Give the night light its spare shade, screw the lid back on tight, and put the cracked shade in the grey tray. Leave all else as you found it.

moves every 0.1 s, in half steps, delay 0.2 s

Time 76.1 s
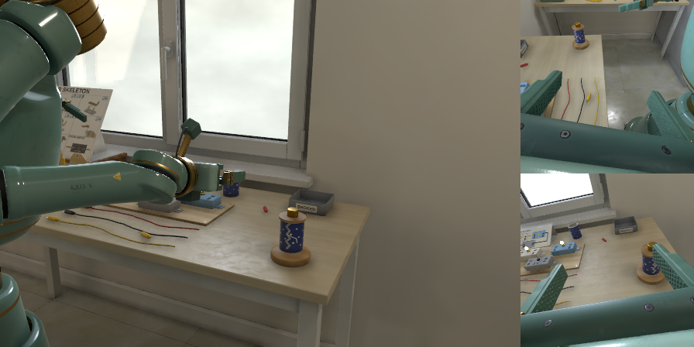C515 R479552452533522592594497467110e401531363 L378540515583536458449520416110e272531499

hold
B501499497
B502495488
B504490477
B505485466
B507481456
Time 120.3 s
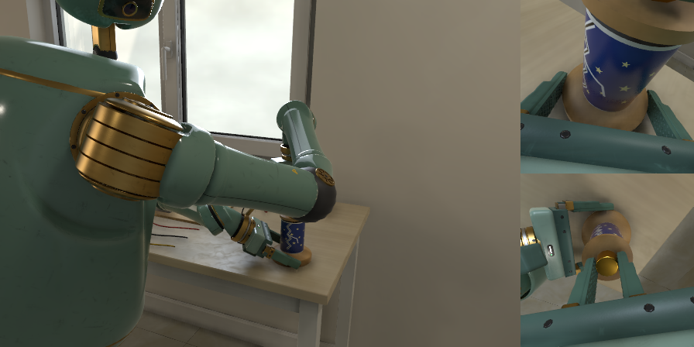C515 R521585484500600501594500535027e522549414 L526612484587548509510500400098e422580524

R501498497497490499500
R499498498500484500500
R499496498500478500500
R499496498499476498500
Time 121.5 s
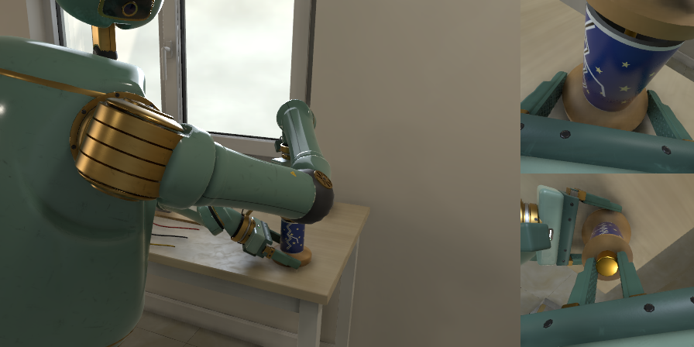C515 R521584484500600501580500559027e521550414 L526612484587548509510500400098e422580524

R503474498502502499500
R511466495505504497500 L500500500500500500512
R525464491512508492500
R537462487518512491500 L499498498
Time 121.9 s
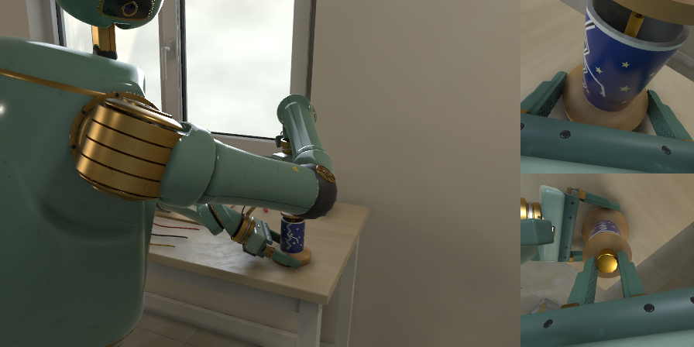C515 R522579483501600502581498558028e523547413 L526612484587548509510500401110e422580524

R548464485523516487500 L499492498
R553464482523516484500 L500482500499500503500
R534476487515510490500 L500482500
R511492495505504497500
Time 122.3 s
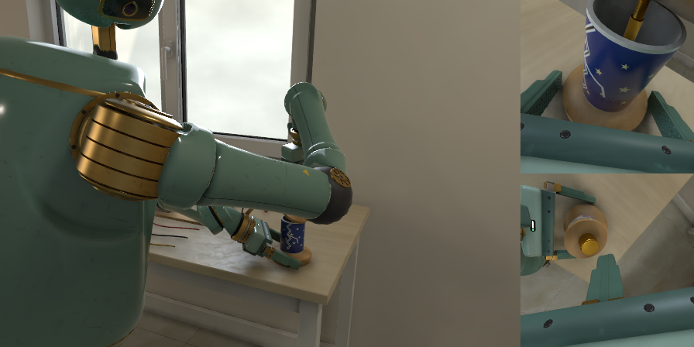C515 R532571480512598517586481547000e528548405 L526611484587549509510500400110e422580525

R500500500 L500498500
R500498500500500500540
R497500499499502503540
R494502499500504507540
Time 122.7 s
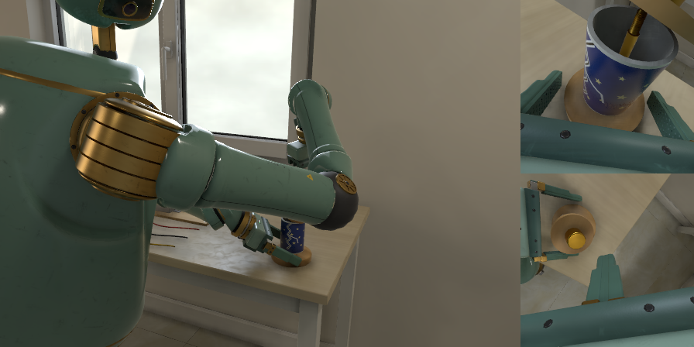C515 R534570480513597519587479545000e529548404 L526610484587549509510500400110e422579525

R493504500501508512523
R490508499501514519500
R486510500501518523500
R484510501501520526500
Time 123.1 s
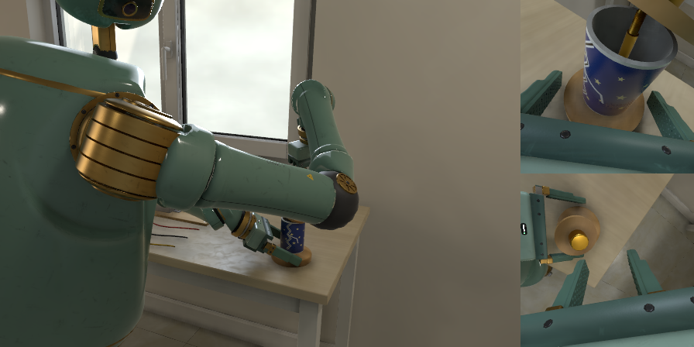C515 R533572480506598519591487540051e529548404 L526610484587549509510500400110e422579525

R486510500501520526500
R486508500501520526500
R486508500499520527500
R484508501499518527500
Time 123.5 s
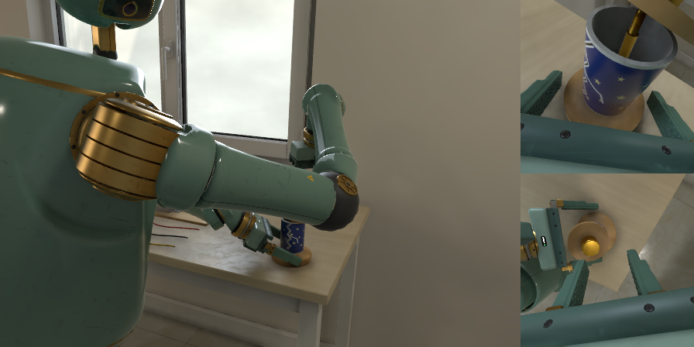C515 R529574480489598519597506525051e529549403 L526610484587549509510500400110e422579525

R485510503501518526500
R485508503502518525500
R488506501501514519500
R493504500499510513500
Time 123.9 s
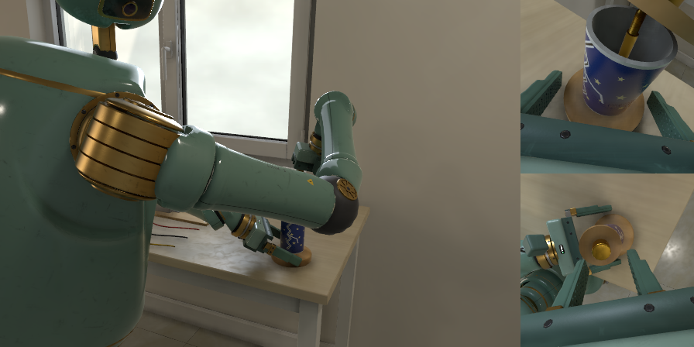C515 R526576481472594521596526511051e529550403 L526610484587549508510500400110e422579525

R496502501500506507500
hold
hold
R500498500500500500490
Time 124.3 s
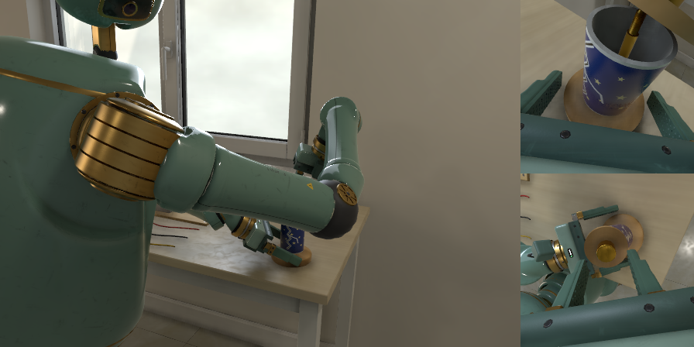C515 R525577481467592523594532506051e529551402 L526610484587549509510500400110e422579525

R497504502
R494510502
R491516504
R489522505
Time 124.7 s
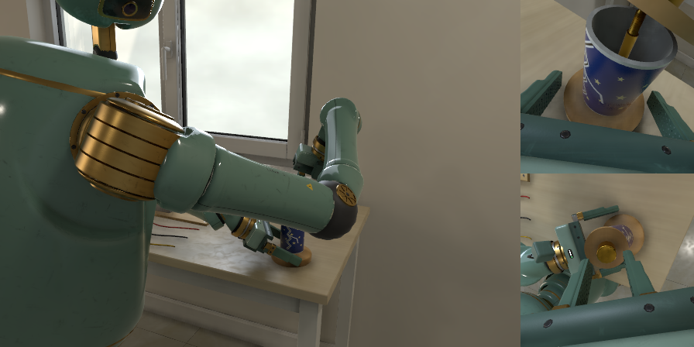C515 R525578481467592523594532506041e528552402 L526610484587549509510500400110e422579525

R490522507
R492518506
R494512502
R496508501
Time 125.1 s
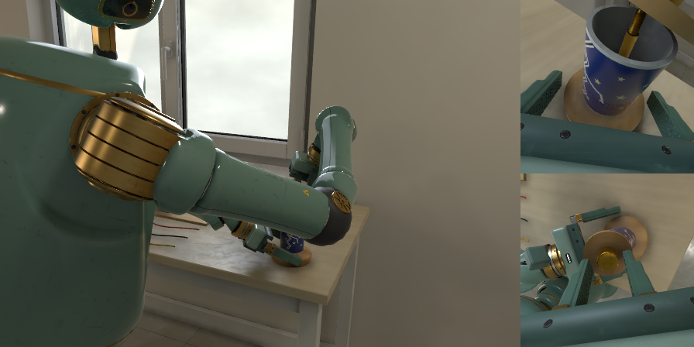C515 R523582483467592523594532506041e526555403 L526610484587549509510500400110e422579525

hold
hold
R500498500500500500460
hold
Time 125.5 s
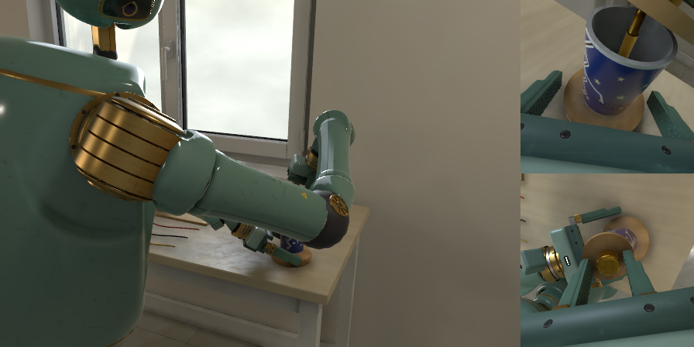C515 R522583483467592523594532506041e526556403 L526610484587549509510500400110e422579525

hold
hold
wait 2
R501492497 L497492499499500503500
R502484496502500499500 L500484500499500506500
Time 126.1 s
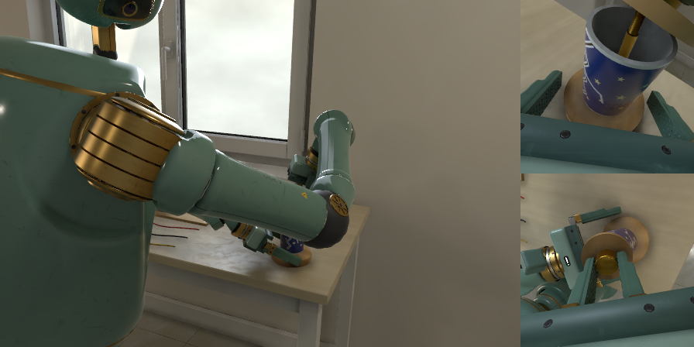C515 R522583483467592523594532506027e526556403 L526610484587549509510500400110e422579525

R508476494503500493500 L503470501499500510500
R519468492502500489500 L506462501499500517470
R531464489505498482500 L507456500499500520500
R539462486508498473500 L506456498497500521500
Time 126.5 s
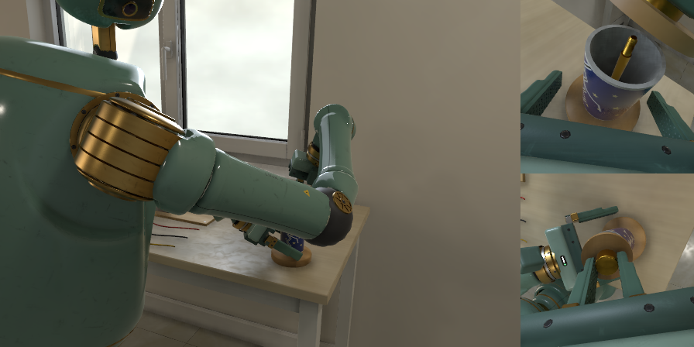C515 R525579482471593524596528506027e528553402 L527604485582556508510500400102e426577527

R547464483509500467500e511498481 L503464498498500518500
R549464484511500466500 L502478499501500512500
R549464484511498466500 L500490500
R551462483510498464500
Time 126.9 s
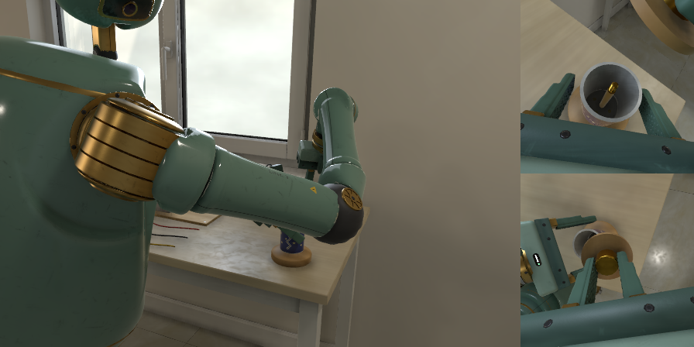C515 R535571479493595531600505509027e531552398 L528597484575566507510500400080e433573528

R551462483510500464500 L500498500
R549462484510500464500
R548462482510500464500 L500498500498500501500
R547460483511498466500
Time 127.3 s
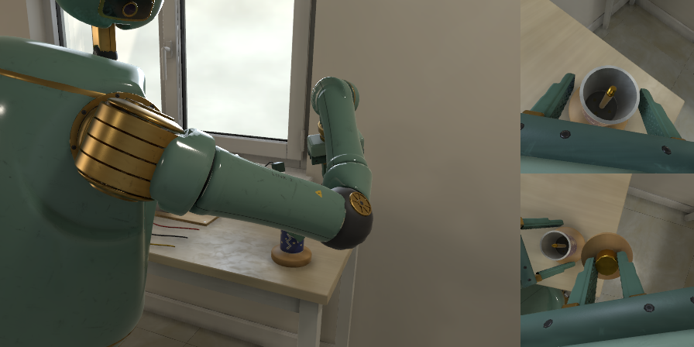C515 R546563475518591538597477509027e533552393 L528596484574566508510500400080e434573528

R545462484509498467500
R540466485509500470500e499510484
R531472489506500477500e499510488
R519482492504500485500
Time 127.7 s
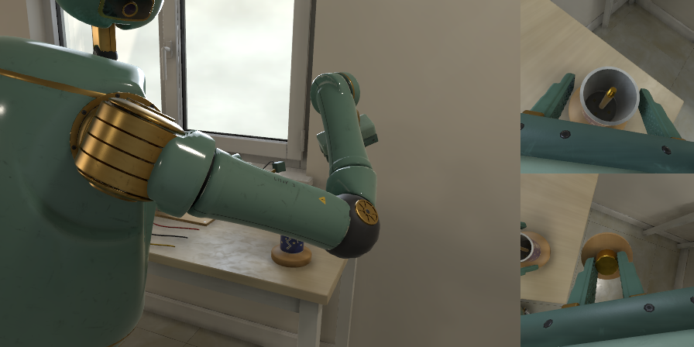C515 R557555472539580545588454507027e533553388 L528596485574567507510500400080e434572528

R509492496
R502496499501500497500
hold
hold
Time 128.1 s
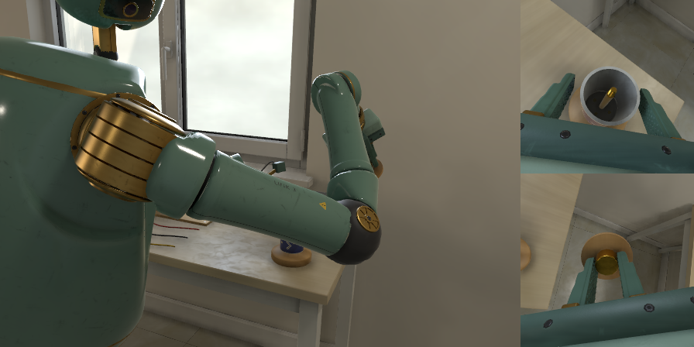C515 R559553471544577547585448506027e533554387 L528596485574567507510500400080e434573528

hold
hold
R497500499 L497498499
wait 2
R498498501
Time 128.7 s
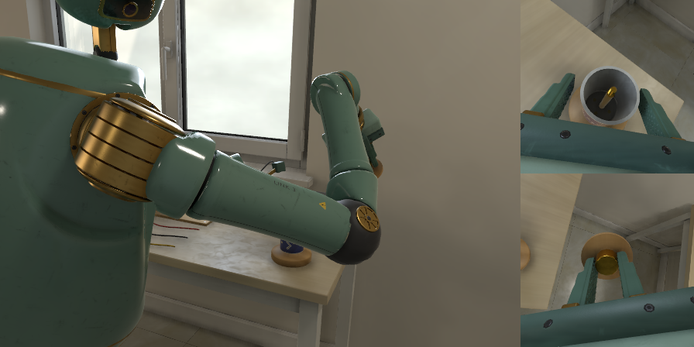C515 R559553471544577547585447506027e533554387 L528596485574567507510500400080e434573528

hold
L499500498500500500471
R499498498
hold
hold
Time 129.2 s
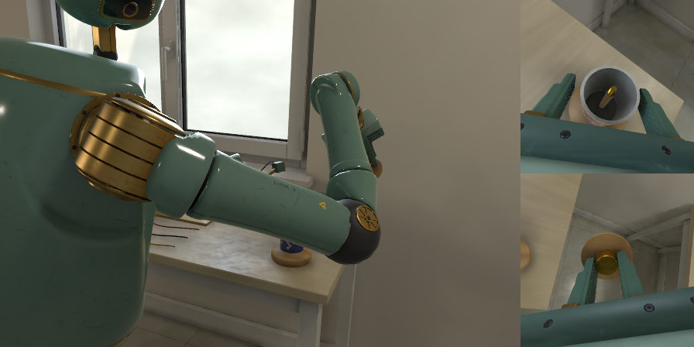C515 R559553471544577547585448506027e533554387 L528596484574567507510500400057e434573528

L500496500
L499488498
L499476498
L500450500
L500424500
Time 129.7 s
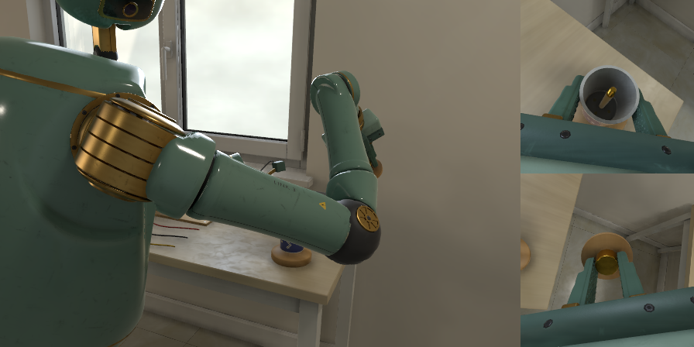C515 R559553471544577547585448506027e533554387 L527595484574567507510500400057e434572528

L500406500
L500402500
L500422500
L499446498
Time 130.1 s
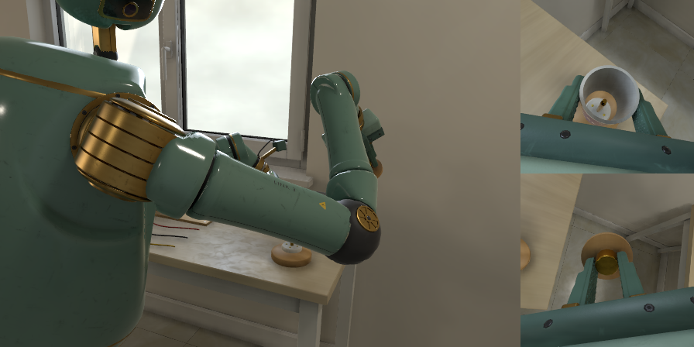C515 R559553471544577547585447506027e533554387 L528578484574567507510500400057e441565530

L500472500
hold
hold
hold
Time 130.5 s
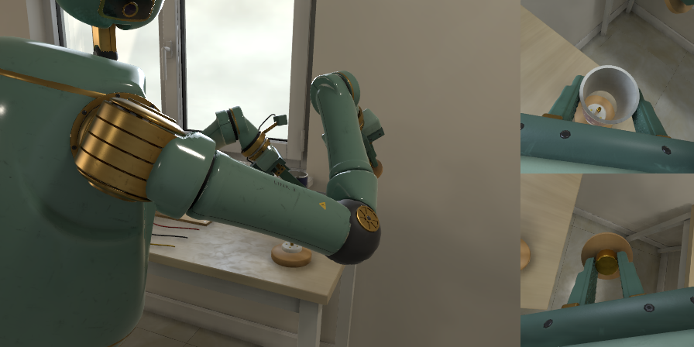C515 R559553471544577547585448506027e533554387 L528568484574567507510500400057e444561531

L502498513502496499500
L506498534502494499500
L514500560500490500500
L518504582500486500500
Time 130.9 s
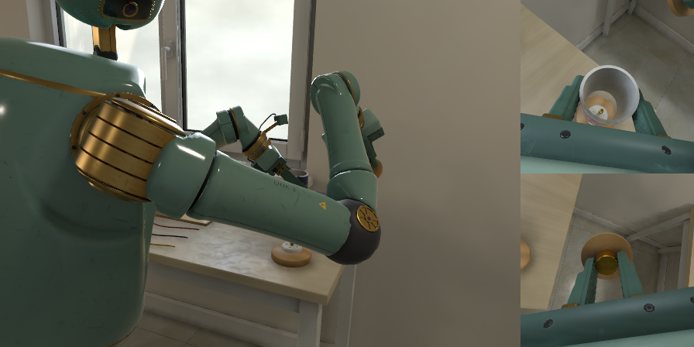C515 R559553471544577547585448506027e533554387 L528568488574567509512500401057e443561532

L521510597500484500500
L522516601500484500500e469498516
L523520603500484500500
L523522603502482499500
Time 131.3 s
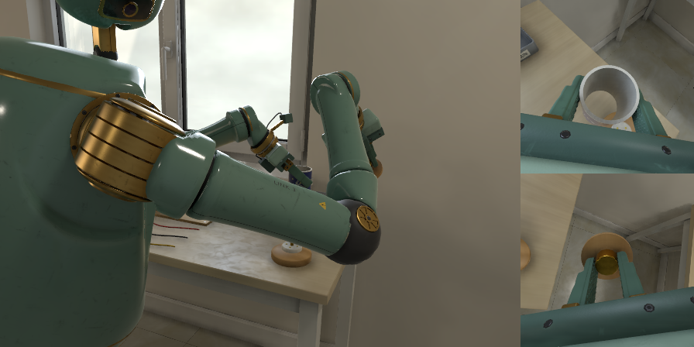C515 R559553471544577547585448506027e533554387 L533570508572567517523500403057e437559536

L523524603502482499500
L523526603500482500500
L523524603500484500500
L523524603502484499500
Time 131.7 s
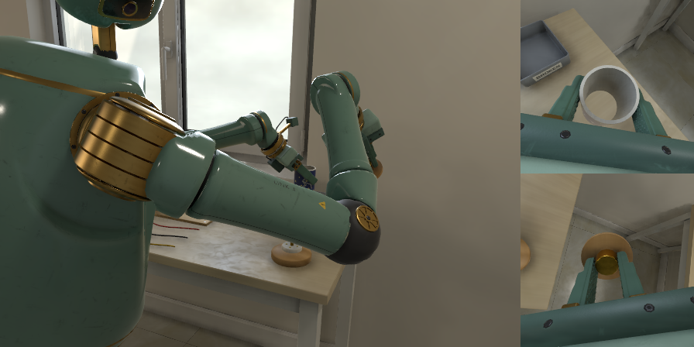C515 R559553471544577547585448506027e533554387 L539576531569567526536500407057e434558538

L522524601502482499500
L522524601502482499500
L523522600502482499500
L522524598500484500500
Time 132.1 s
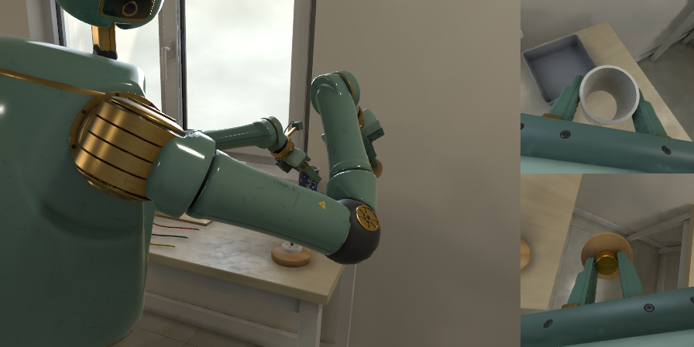C515 R559553471544577547585447506027e533554387 L544582554565567535548500412057e437556538

L519534586500486500500
L514544572502488499500
L511554548
L507558529502496499500
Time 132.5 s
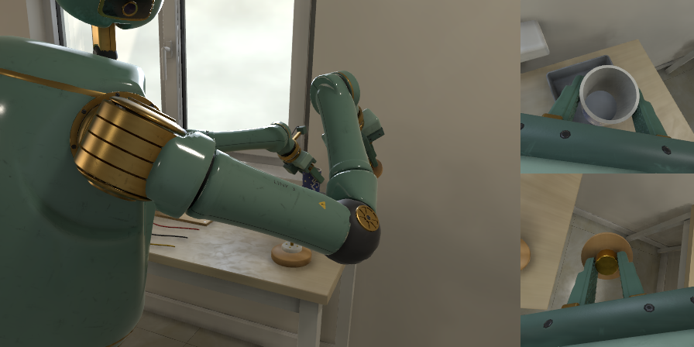C515 R559553471544577547585447506027e533554387 L549589574561567542557500418057e444554535

L504548514
L502534503500500500500
L501522497
L499512498500500500528
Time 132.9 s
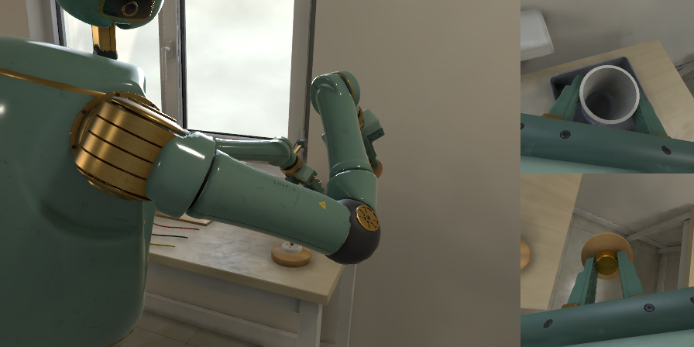C515 R559553471544577547585448506027e533554387 L550600578561567544558500419057e448556531

hold
hold
hold
hold
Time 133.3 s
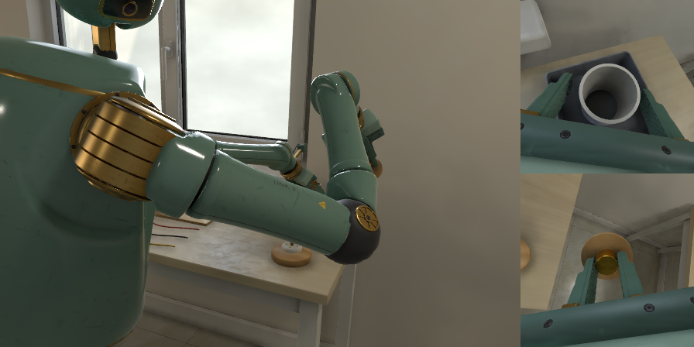C515 R559553471544577547585448506027e533554387 L550602578560567544558500419085e448556531

hold
L496484498500498500505
L491466497500496500500
L480446499500492500500
L465436502500488500500
L442444514500484500500
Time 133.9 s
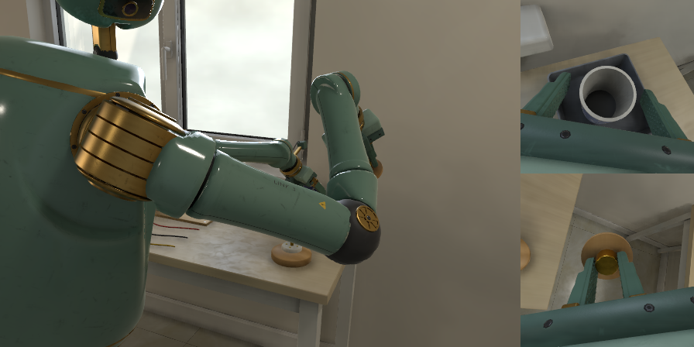C515 R559553471544577547585448506027e533554387 L548597578559567545560500420090e445555533

L423460525498484501500
L410474534498484501500
L400484538498484501500
L397492540498484501500
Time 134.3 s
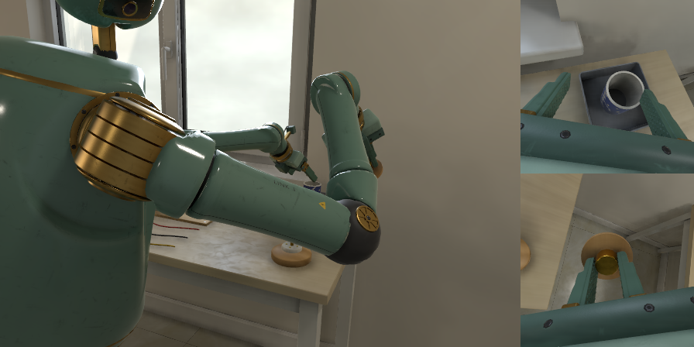C515 R559553471544577547585448506027e533554387 L537587580555567550568500426090e436555539

L395496541500484500500
L394498539498484501500
L396500538498484501500
L397504540498484501500
